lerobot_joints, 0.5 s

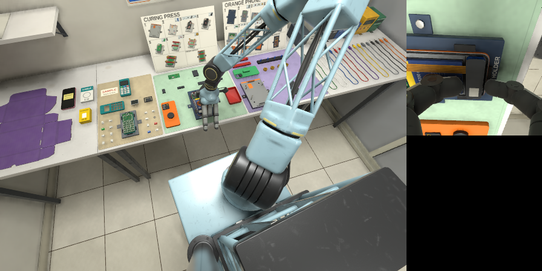R joints 53 45 47 132 -55 26 -135, 522 -51 27, 2 17 -98, -99 13 0, 27, tips 0 -27 158, 30 123 158, 0 24 160, -30 125 157. Torso joints 502. Base. Camera -1 178 831, 42 -18 -89, -39 -92 0
{"j1.pos": 52.8, "j2.pos": 44.8, "j3.pos": 47.4, "j4.pos": 132.2, "j5.pos": -55.3, "j6.pos": 26.2, "j7.pos": -134.6, "grip.pos": 18, "thumb_x.pos": 0.0, "thumb_y.pos": -27.0, "thumb_z.pos": 158.1, "index_x.pos": 30.3, "index_y.pos": 123.2, "index_z.pos": 158.4, "middle_x.pos": 0.0, "middle_y.pos": 23.5, "middle_z.pos": 159.8, "ring_x.pos": -30.3, "ring_y.pos": 124.7, "ring_z.pos": 156.9, "t1.pos": 501.9, "forward.pos": 0.0, "left.pos": 0.0, "turn_left.pos": 0.0}

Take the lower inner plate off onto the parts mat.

{"j1.pos": 52.7, "j2.pos": 44.9, "j3.pos": 47.2, "j4.pos": 132.2, "j5.pos": -55.5, "j6.pos": 26.0, "j7.pos": -134.4, "grip.pos": 4, "thumb_x.pos": 0.0, "thumb_y.pos": -20.6, "thumb_z.pos": 155.8, "index_x.pos": 30.3, "index_y.pos": 118.3, "index_z.pos": 162.3, "middle_x.pos": 0.0, "middle_y.pos": 15.0, "middle_z.pos": 156.7, "ring_x.pos": -30.3, "ring_y.pos": 120.6, "ring_z.pos": 160.3, "t1.pos": 501.9, "forward.pos": -0.1, "left.pos": 0.0, "turn_left.pos": 0.0}
